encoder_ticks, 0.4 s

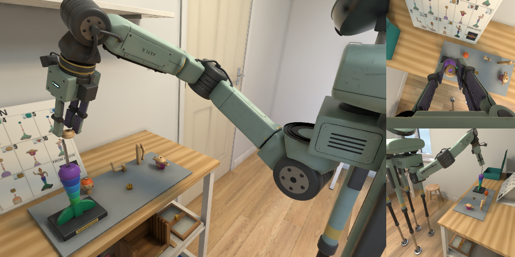R joints 14 118 -70 87 -86 101 66, 713 300 292, 41 7 -91, 18 -98 0, 27. Torso joints 602. Base. Camera 214 548 498, 48 -79 -39, -84 -54 5
2209,3389,1254,3033,1073,3193,2797,27,602,0,0,2048

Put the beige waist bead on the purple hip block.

2192,3383,1235,3007,1060,3182,2783,18,601,0,0,2048
